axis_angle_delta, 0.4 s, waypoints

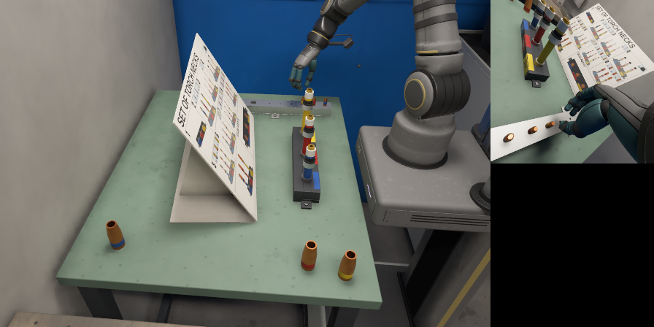R 323 -258 97, -1 1 -100, 77 63 0, 18, tips 13 24 104, 20 54 105, 5 55 105. Base. Camera 402 747 627, 7 -76 -64, -100 -9 0

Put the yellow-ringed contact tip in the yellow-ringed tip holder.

position: -0.7 -0.3 -4.7; rotation: -0.53 -0.44 0.72 1.2; gripper: 1.8; thumb: 0.0 0.0 0.0; index: 0.0 0.0 0.0; middle: 0.0 0.0 0.0
base: 0.0 0.0 0.0
